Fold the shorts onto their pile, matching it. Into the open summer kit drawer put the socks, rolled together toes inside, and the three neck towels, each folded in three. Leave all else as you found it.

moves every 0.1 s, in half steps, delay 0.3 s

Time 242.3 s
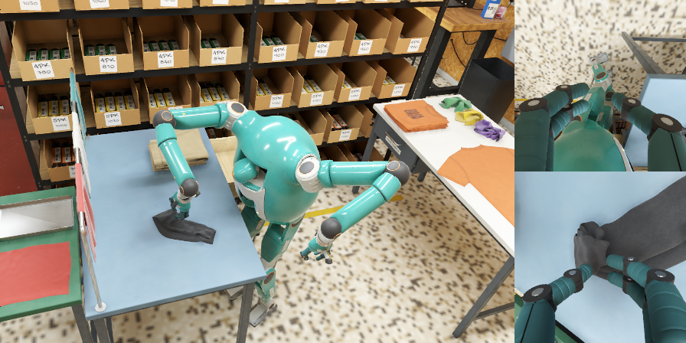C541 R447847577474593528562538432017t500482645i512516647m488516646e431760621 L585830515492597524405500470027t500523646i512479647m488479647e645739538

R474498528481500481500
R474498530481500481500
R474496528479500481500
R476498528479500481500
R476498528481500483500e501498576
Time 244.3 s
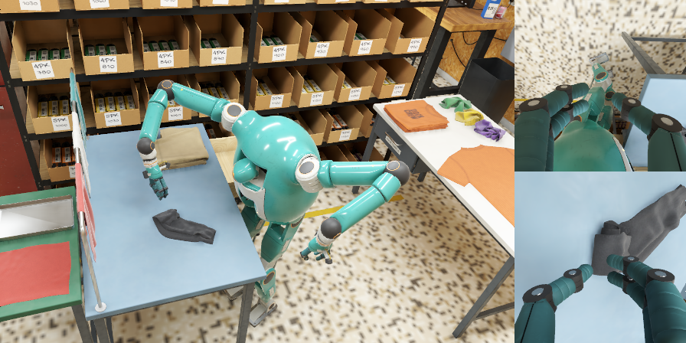C541 R426846599525593472563463431020t500481645i512518647m488518646e425763683 L585830515492597524405500470027t500523646i512479647m488479647e645739538

R513522489502510502500
R511522489502512502500
R511522489502512502500
R511522489502510500500e495502482
R510524491500506500500
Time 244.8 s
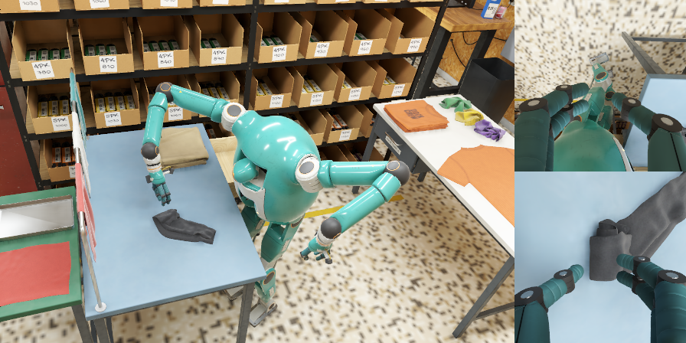C541 R430851596521594472555465424040t500471645i512528647m488528646e424765680 L585830515492597524405500470027t500523646i512479647m488479647e645739538

R504524494
R502526498
R502526498
R502526498
R502526496
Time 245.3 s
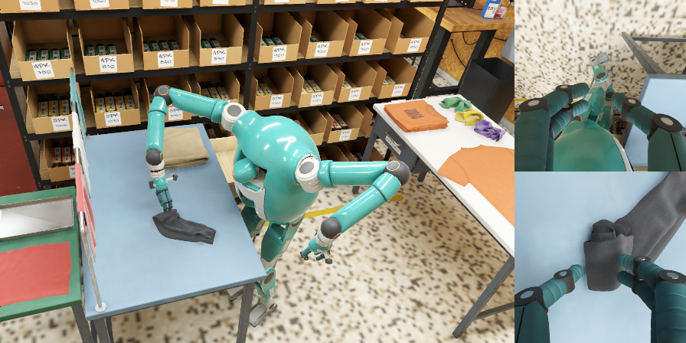C541 R432857594519594471551466421040t500471645i512528647m488528646e423767677 L585830515492597524405500470027t500523646i512479647m488479647e645739538

R502516496
hold
hold
hold
hold
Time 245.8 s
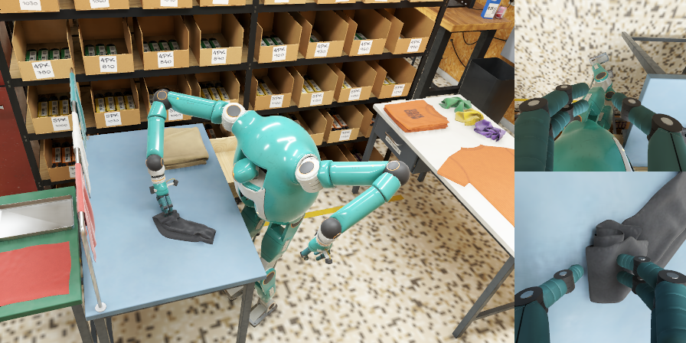C541 R432863593519594471550465421040t500471645i512528647m488528646e422770674 L585830515492597524405500470027t500523646i512479647m488479647e645739538

R500502500
hold
R500504500
R500504500
R500504500
R500504500
hold
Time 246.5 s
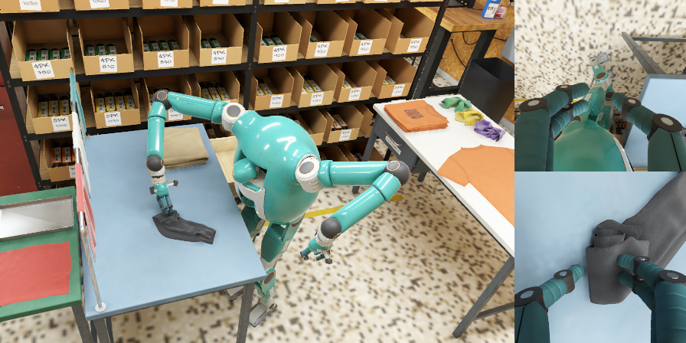C541 R432864593519594471551465421040t500471645i512528647m488528646e422771674 L585830515492597524405500470027t500523646i512479647m488479647e645739538

hold
Rt500499501
R502504500498500498500t500504501i500495500m500495500
R502504498494500496500
R504504498492502492500t500504500i500495500
R502502498490502493500t500505500i500495500m500495500
R502502498490500493500t500504500i500495500m500495500
R502502496490500493500t500504500i500495500
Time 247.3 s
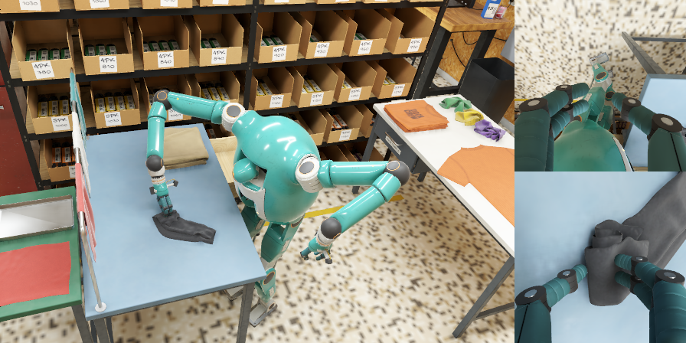C541 R432864593521592468549462422030t500477645i512524647m488524646e422772676 L585830515492597524405500470027t500523646i512479647m488479647e645739537

R502502496490500495500t500504500i500495500m500495500
R502502498490500495500t500504500i500494500m500495500
R502502498490500493500t500504500
R502502498490500493500t500504500i500494499m500495500
R502504496490500495500t500504500i500494499m500495500
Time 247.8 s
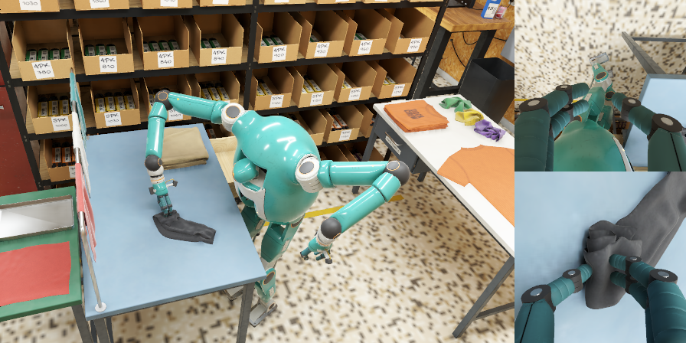C541 R433865592526588460547452426018t500483645i512517647m488518646e423774679 L585830515492597524405500470027t500523646i512479647m488479647e645739538

R502504496490500495500t500504500i500494500m500495500
R502506498492500492500t500504500i500495500m500495500
R502506498492500492500t500504500i500495500m500494500
R504504498490500495500t500504500i500493499
R504504498490500495500t500499500i500493499m500493499
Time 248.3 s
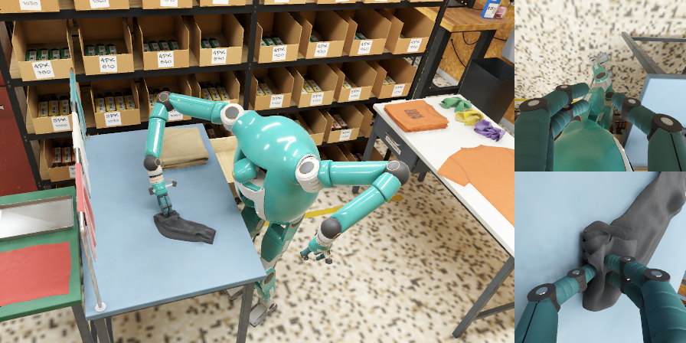C541 R433865591531582452544443431008t500488645i512512647m488513647e424778682 L585830515492597524405500470027t500523646i512479647m488479647e645739538

R502504498494500494500i500492499m500492499
Ri500497499m500491499
R502504498m500491498
R502504498500500500500t500503499i500494497m500494497
Rt500508497i500489496m500491495
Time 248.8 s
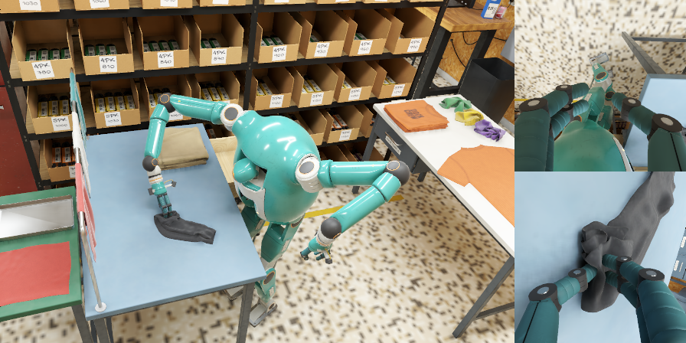C541 R434865591535577446541436435005t500487645i512509648m488510648e425780684 L585830515492597524405500470027t500523646i512479647m488479647e645739538

Rt500513495i500486494m500488494
Rt500513495i500486494m500487494
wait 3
R496488506502502502500t500519490i500482491m500482491
R493478512504504504500t500525486i500477488m500477488
R491482521506506504500
R492494529506508504500
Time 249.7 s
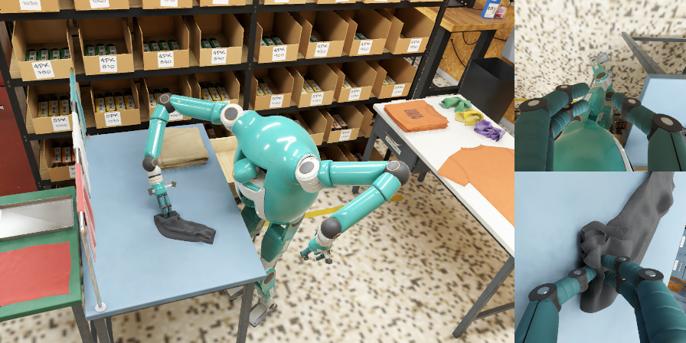C541 R434865591534577446541436435003t500488645i512508648m488509648e425780685 L585830515492597524405500470027t500523646i512479647m488479647e645739538

R486498533504508504500
R486498533504508502500
R486500533504510500500
R488500531504510502500
R490500531504508502500
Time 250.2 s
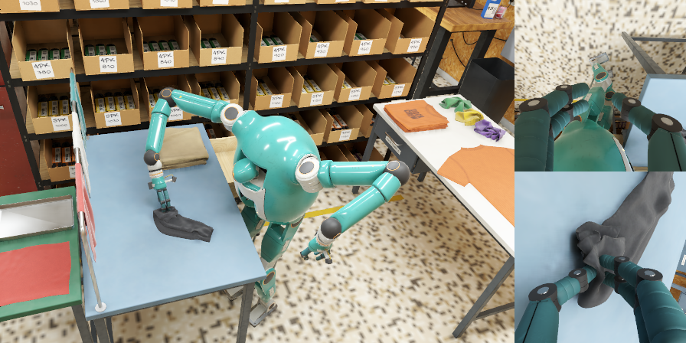C541 R431862596529580448539440430001t500488645i512507647m488507647e427775689 L585830515492597524405500470027t500523646i512479647m488479647e645739538

R488498533504508502500
R488500533504510502500
R488500533506510502500
R490500533506508502500
R490498533508508504500
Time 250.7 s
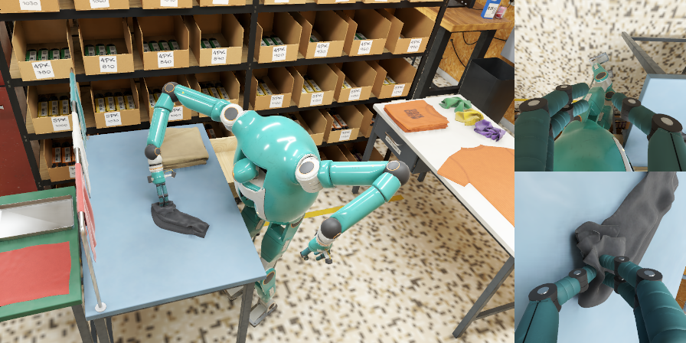C541 R427862606523583448533444424001t500488645i512506647m488506647e430770696 L585830515492597524405500470027t500523646i512479647m488479647e645739538

R490498533508508504500
R492498531508508502500
R492500533508508502500
R490500533508508504500
R490498533508508504500
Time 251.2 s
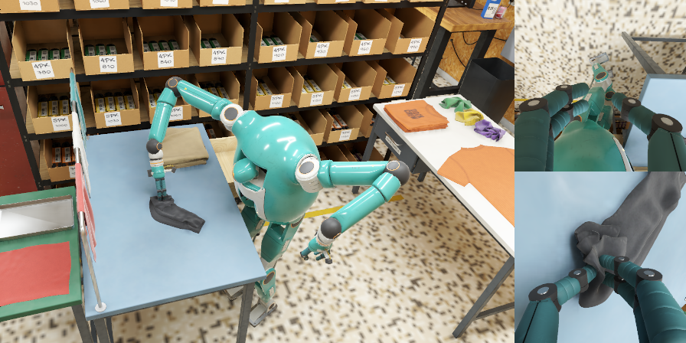C541 R424861615516586452528449418001t500488645i512506647m488506647e433766701 L585830515492597524405500470027t500523646i512479647m488479647e645739538

R492498531508508502500
R495500518
R498500506
hold
hold
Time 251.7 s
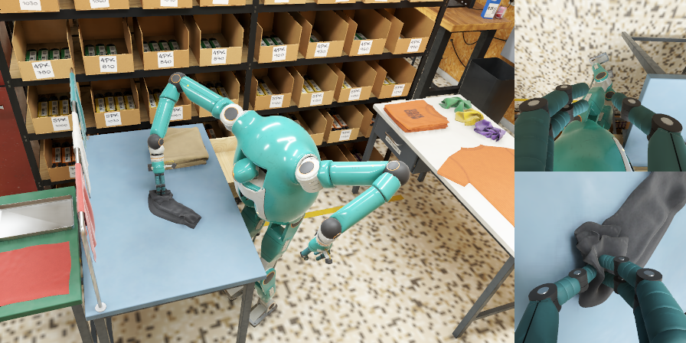C541 R422861624511590457523456413000t500488645i512506647m488506647e436763704 L585830515492597524405500470027t500523646i512479647m488479647e645739538

R500500500
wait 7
R502496498510498503500
R502490496520496507500
R500486496525496509500
R500486496524496507500e484494473
R500488496524496507500
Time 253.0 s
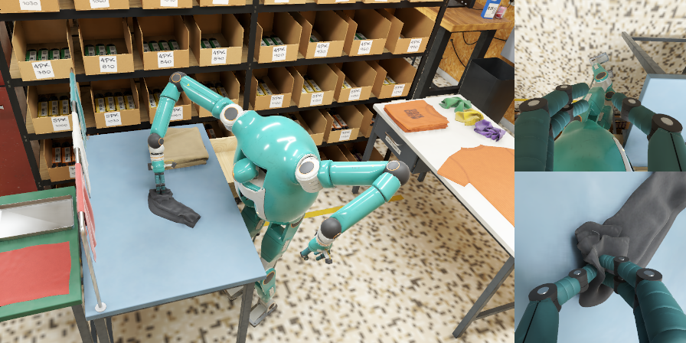C541 R422861624510592462524461411000t500488645i512506647m488505647e435763703 L585830515492597524405500470027t500523646i512479647m488479647e645739538

R502488496525496509500
R502490496525496509500
R502490494522496507500
R502492494522496507500
R502492496523496509500
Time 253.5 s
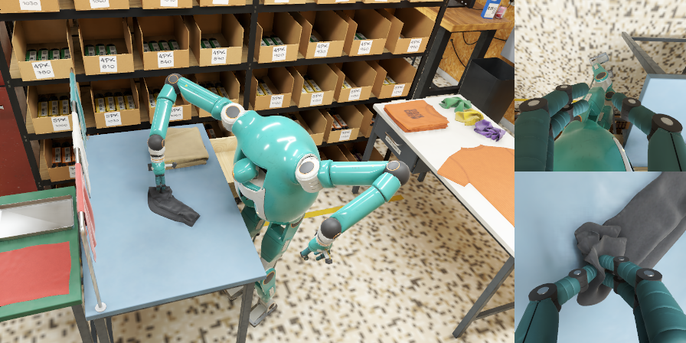C541 R422857623504599484529483406000t500488645i512506647m488505646e431763696 L585830515492597524405500470027t500523646i512479647m488479647e645739537

R502492494523498509500
R502492494522498507500
R502492494522496507500
R502492494523496509500
R504494494525496509500
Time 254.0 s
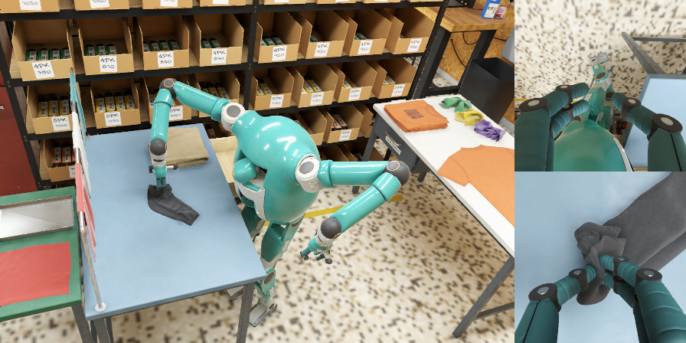C541 R423855622498600505532505405000t500488645i512505647m488505646e426764686 L585830515492597524405500470027t500523646i512479647m488479647e645739537

R504496492525496511500
R503496490527496510500
R503496490527496510500
R503496490527496510500
R504498492525496511500
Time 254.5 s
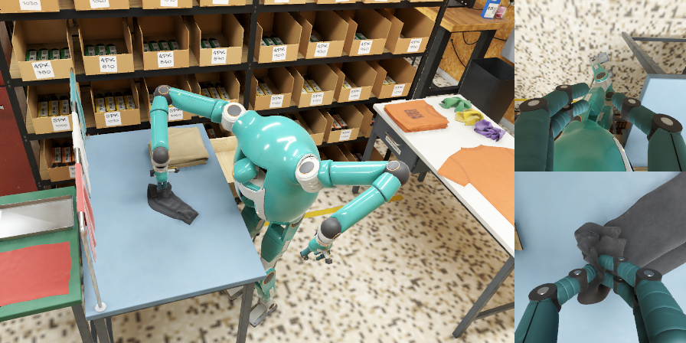C541 R423853621489596526534528410000t500488645i512505647m488505646e422767672 L585830515492597524405500470027t500523646i512479647m488479647e645739537

R502498494514498505500
R500498498506498502500
R500500502
hold
hold
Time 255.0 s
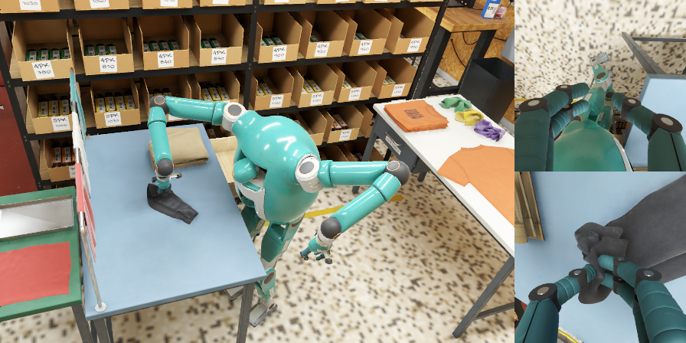C541 R424852619482588543534547418000t500488645i512505647m488504646e421769660 L585830515492597524405500470027t500523646i512479647m488479647e645739537

hold
hold
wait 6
R502500496508498504500
R504500492517496509500
R505500490521494511500
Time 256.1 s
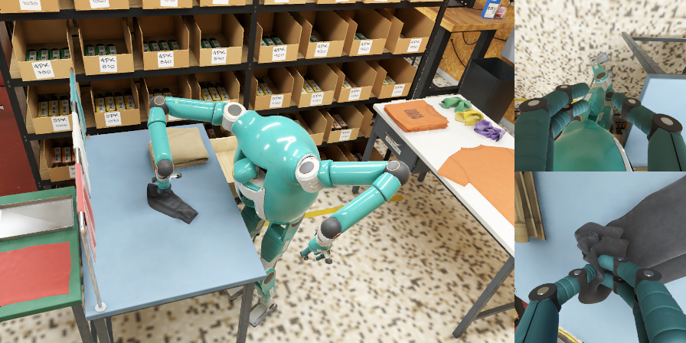C541 R424852619481588544534547419000t500488645i512505647m488504646e421769660 L585830515492597524405500470027t500523646i512479647m488479647e645739537

R505500490521494511500
R506500492521494511500e507506444
R506500492521494509500e508496439
R505500490521496509500e512492435
R506502492521496511500e514492435
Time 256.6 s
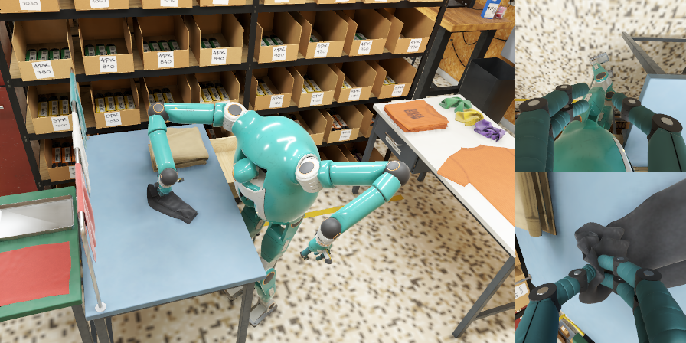C541 R425852617472577557533564430000t500488645i512505646m488504646e421772647 L585830515492597524405500470027t500523646i512479647m488479647e645739537

R507500488519494509500e516494441
R509504485514492507500e517500447
R511504485512492507500e519502449
R511504485515492509500e521506449
R509504483515492509500e523506451
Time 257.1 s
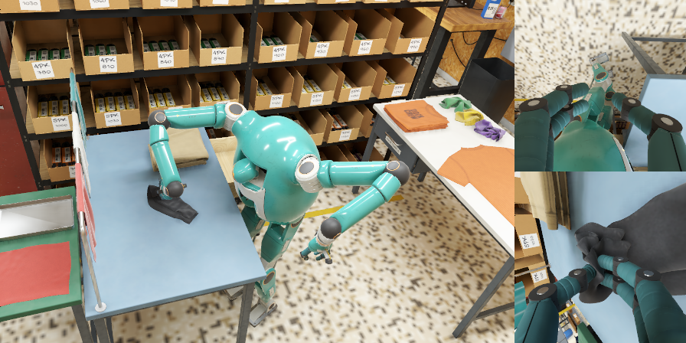C541 R426852614463564567531577444000t500488645i512505646m488504646e425770631 L585830515492597524405500470027t500523646i512479647m488479647e645739538

R511506483512492507500e523506453
R511506485506492504500e520500463
R511506485502492502500e516496471
R511506485500492500500e515494475
R513508487500492500500e515498477
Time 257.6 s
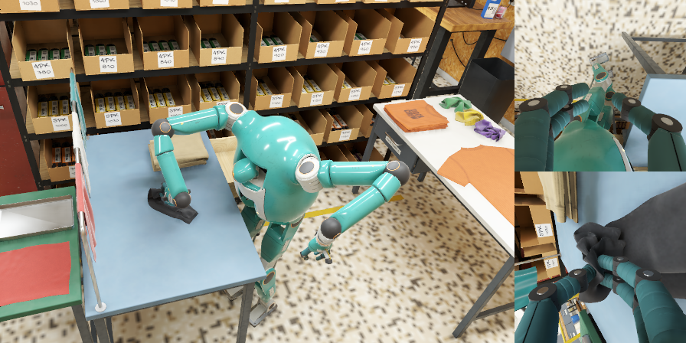C541 R429853610454553571529584455000t500488645i512505646m488504645e431772618 L585830515492597524405500470027t500523646i512479647m488479647e645739537

R513508487500492500500e513500481
R511508485500492500500
R511510487498492498500
R511510487496490496500
R511510489494488494500
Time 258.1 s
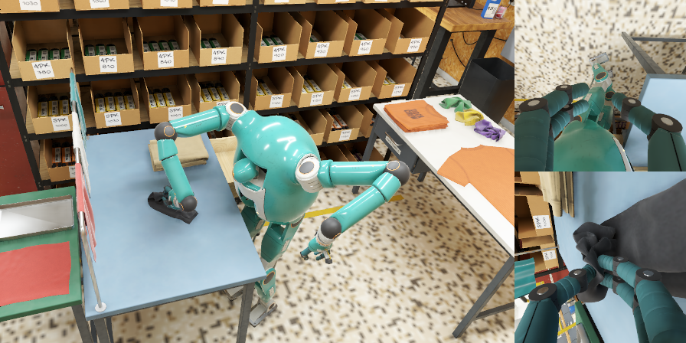C541 R432855606448553567532585457000t500488645i512505646m488504645e435771612 L585830515492597524405500470027t500523646i512479647m488479647e645739537

R511510491496488494500
R506506494
hold
R500500500498500500500
hold
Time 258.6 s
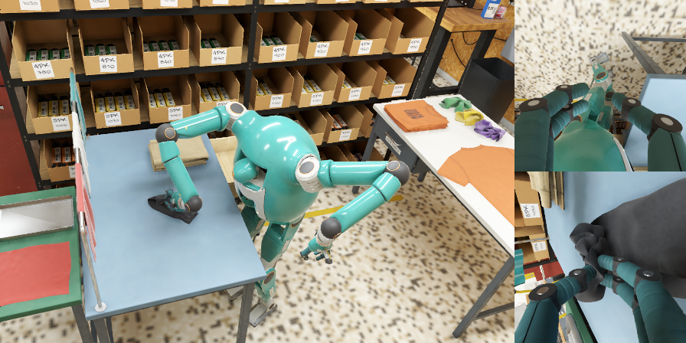C541 R435858604445557560539582458000t500488645i512505646m488504645e435772611 L585830515492597524405500470027t500523646i512479647m488479647e645739537

hold
R500502502500494500500
R502504504500488498500
R502504506500486498500
R502502506500486498500
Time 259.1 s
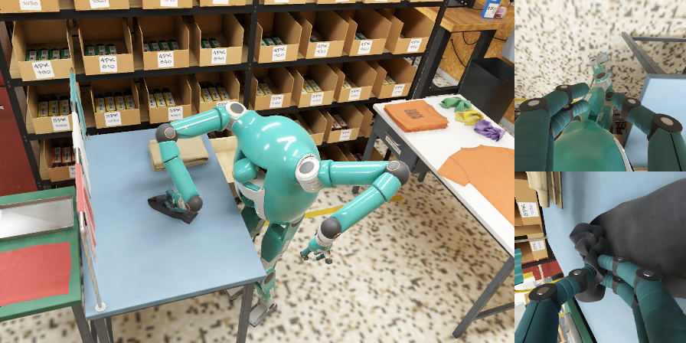C541 R435858604444558560539581457000t500488645i512505646m488504645e435772611 L585830515492597524405500470027t500523646i512479647m488479647e645739537

R502504506500486498500
R502504506498486498500
R502504506498486498500
R502504506500488498500
R500502504500492500500
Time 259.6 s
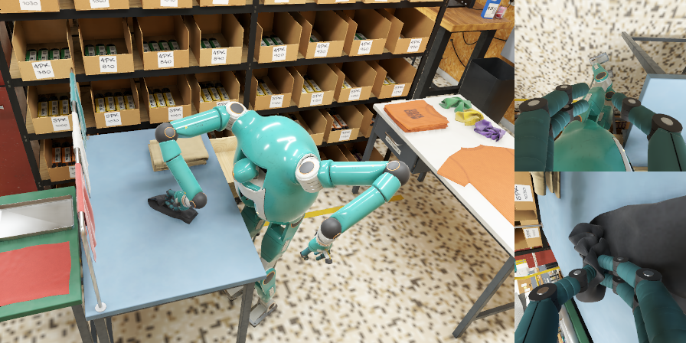C541 R435859605438559551546580463000t500488645i512505646m488504645e435771612 L585830515492597524405500470027t500523646i512479647m488479647e645739537

hold
R500500500
hold
Rm500483491
Rt500517491i500488493m500490494
R500498500t500503497i500503498m500504499
R502496500t500493500i500513500m500514501
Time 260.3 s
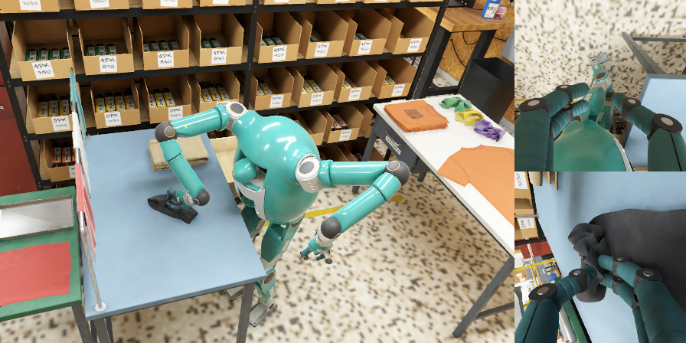C541 R436860606435560546549580465000t500488645i512505646m488504646e435771612 L585830515492597524405500470027t500523646i512479647m488479647e645739537

R502496498t500491501i500514500m500515501
R502496498t500490502i500514501m500515501
Rt500495501i500507501m500506501
R500496500t500499500i500502500
R500496500500500498500i500499500m500499500
hold
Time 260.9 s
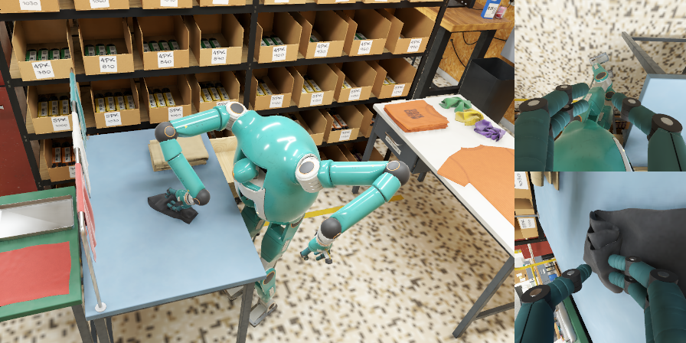C541 R436859605435560546549580465024t500479646i512520646m488520646e435770612 L585830515492597524405500470027t500523646i512479647m488479647e645739537

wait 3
R502500500
R510500493498500498500
R515502489496500494500
R519502487496500492500
R519502487496500492500
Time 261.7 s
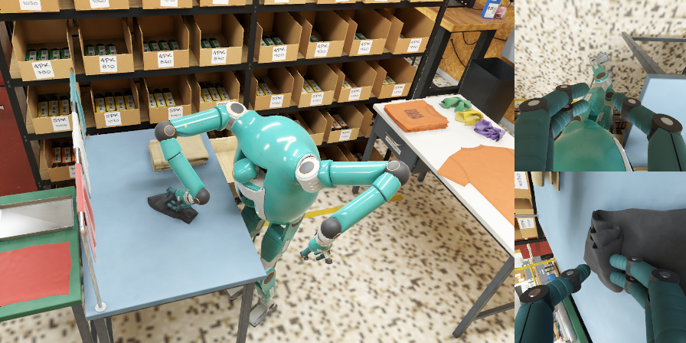C541 R436858605435561546550580465023t500480645i512519646m488519646e435769612 L585830515492597524405500470027t500523646i512479647m488479647e645739537

R521500483489500487500
R523494483485500481500
R517482489485500479500e484466529
R510470495487500481500
R504464498489500483500
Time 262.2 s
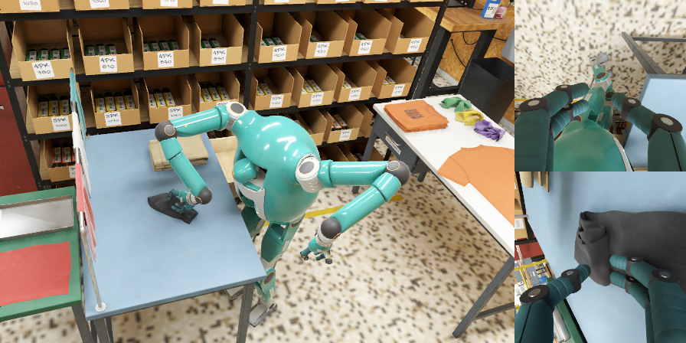C541 R442859601442570542557572460023t500480645i512519646m488519646e434768614 L585830515492597524405500470027t500523646i512479647m488479647e645739537

R502462496489500483500
R504464498487500481500
R500466500487502483500
R488478509487502483500
R477490515487504483500
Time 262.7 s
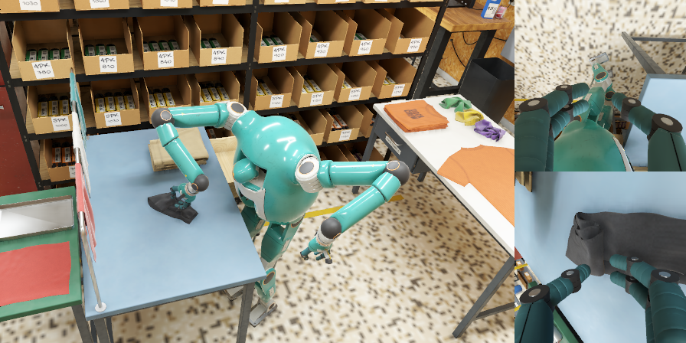C541 R444850599455583532568555452023t500480645i512519646m488519646e429757626 L585830515492597524405500470027t500523646i512479647m488479647e645739538

R471496520487504483500
R471498522487504483500
R471498522485504485500
R471498522485504485500
R471498520487504483500
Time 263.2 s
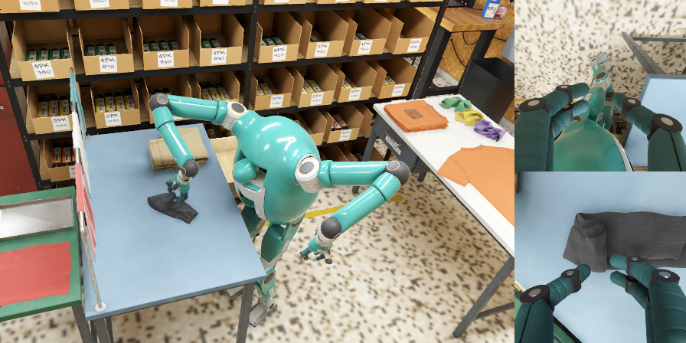C541 R441846602468592523574539445023t500480645i512519646m488519646e425754642 L585830515492597524405500470027t500523646i512479647m488479647e645739538

R471498520487504483500
R471498522485504483500
R471496520485504485500
R471496520487504485500
R471498522487504483500
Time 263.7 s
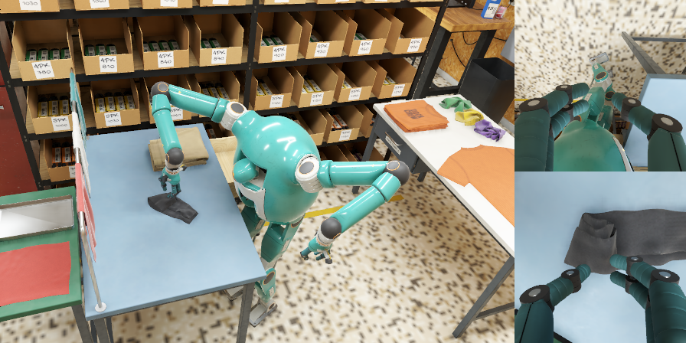C541 R432846608485598510576518438023t500480645i512519646m488519646e424754668 L585830515492597524405500470027t500523646i512479647m488479647e645739538

R469498522485504483500
R469498522485506483500
R471498520487504483500
R471498520487504485500
R471498520485504485500
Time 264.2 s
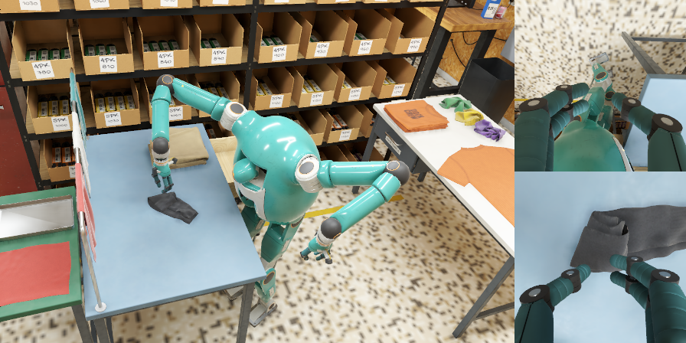C541 R425845613501600497575498434023t500480645i512519646m488519646e427754684 L585830515492597524405500470027t500523646i512479647m488479647e645739538

R471498520485504483500
R469498522487504483500
R469500522487504485500
R471500520485504485500
R473498520487504485500
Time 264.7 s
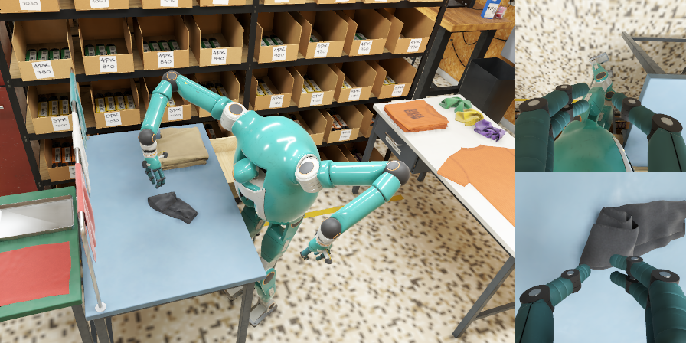C541 R417844619516597484571477433023t500480645i512519646m488519646e431756693 L585830515492597524405500470027t500523646i512479647m488479647e645739538

R483498513491502490500
hold
hold
hold
R510504493504500502500t500495500i500505500m500505500e498492492
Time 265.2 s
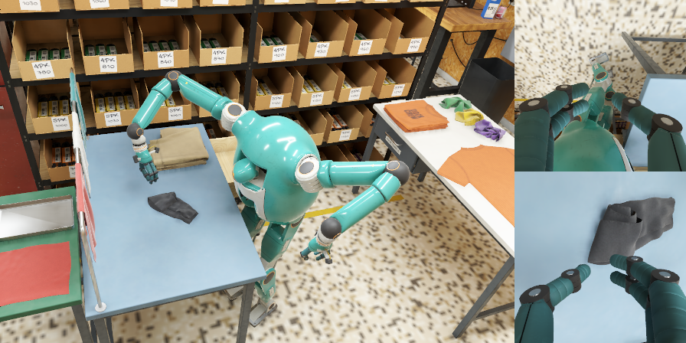C541 R411844623526593474566463434023t500480645i512519646m488519646e432757696 L585830515492597524405500470027t500523646i512479647m488479647e645739538

R517508489506498506500t500487500i500513500m500513500
R519508487506496508500t500487500i500513500m500513500
R521510489506496506500
R519508489506498506500
R519508489506498508500
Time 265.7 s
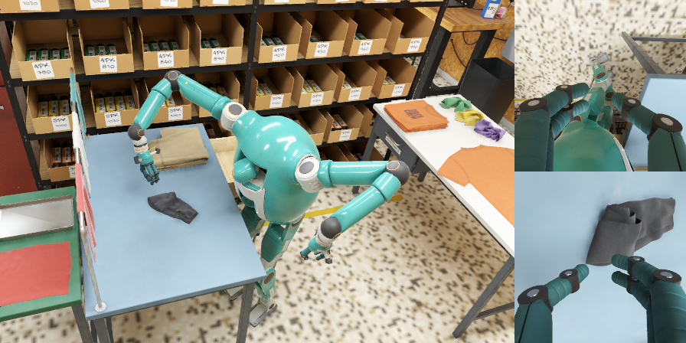C541 R414845622524594476567466434036t500473645i512526647m488526647e431756694 L585830515492597524405500470027t500523646i512479647m488479647e645739538

R519508487504496508500
R521508487504496506500
R519508489506496506500
R519508489506496508500
R519508487506496508500
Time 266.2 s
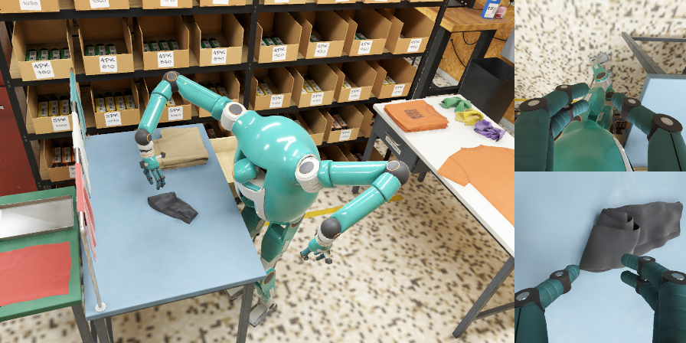C541 R419847618519597482571474435050t500466645i512533646m488533646e430756691 L585830515492597524405500470027t500523646i512479647m488479647e645739538

R519508487506498506500
R519510489506498506500
R519510489506496508500
R521508489506496508500
R519508489506498506500
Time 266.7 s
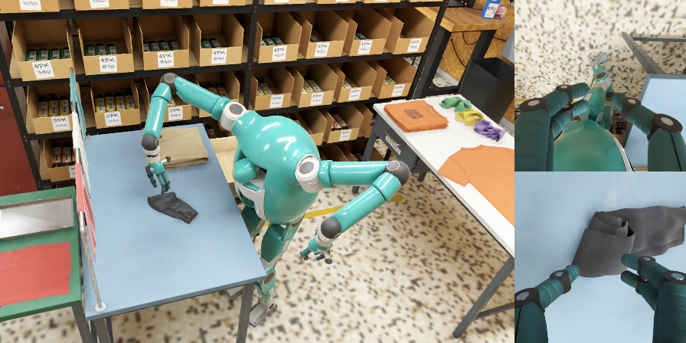C541 R424850615513598488574482435050t500466645i512533646m488533646e428757686 L585830515492597524405500470027t500523646i512479647m488479647e645739538

R519508487506498506500e492494470
R519510487504496506500
R515512489504496506500
R512520495
R506520496
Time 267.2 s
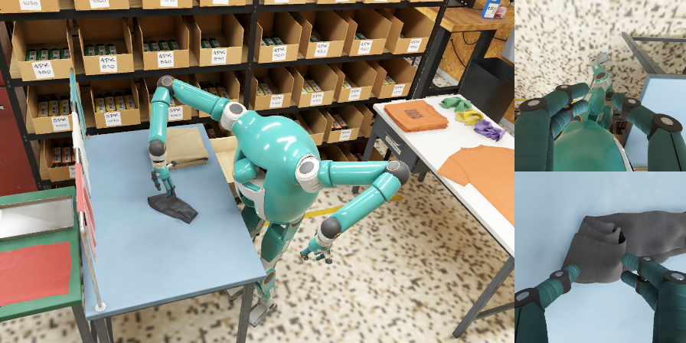C541 R429852612507600494577491437050t500466645i512533646m488533646e426756679 L585830515492597524405500470027t500523646i512479647m488479647e645739537

R504522498
R504524498
R504524498
R502524500
R500522500
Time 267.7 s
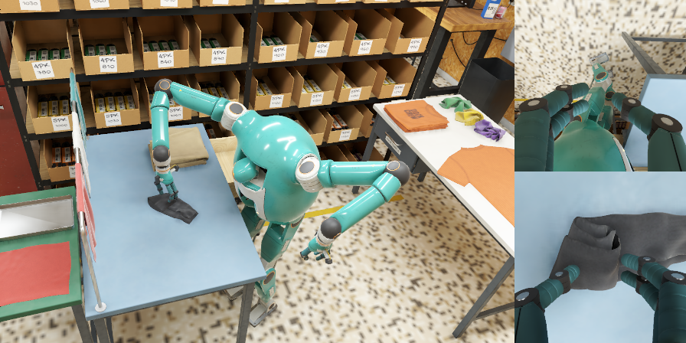C541 R431857611505600496578493438050t500466645i512533646m488533646e424759675 L585830515492597524405500470027t500523646i512479647m488479647e645739537

R500514500
hold
hold
hold
R498500502498500496500t500504500i500496500m500496500
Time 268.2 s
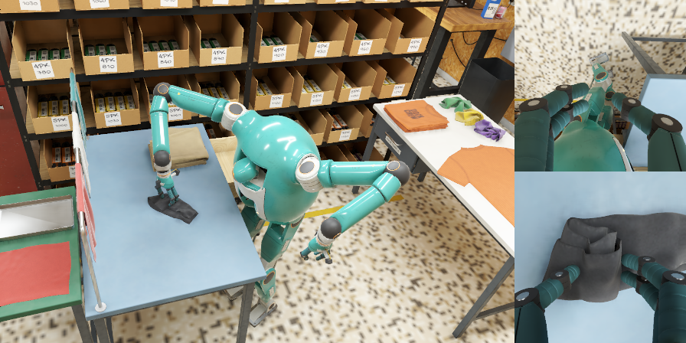C541 R432862610505600496578493438050t500466645i512533646m488533646e423761674 L585830515492597524405500470027t500523646i512479647m488479647e645739537

R498500502493500490500i500495500m500495500
R498500502491500488500t500505500
R498500500491500488500t500505500i500495500m500495500
R498500500491500490500i500495500m500495500
R498500500491500490500t500505500i500495500m500495500
R500502500491500489500t500504500i500495500m500495500
